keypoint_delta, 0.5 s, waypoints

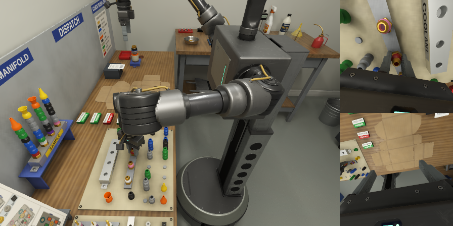R -215 331 1015, 0 100 0, -4 0 100, 110. L -152 700 542, 0 100 0, -86 0 51, 24. Base. Camera 726, 1 65 76, 100 -2 0

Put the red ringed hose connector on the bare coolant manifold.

R500500500 L496481495504501491495500511 B500500500
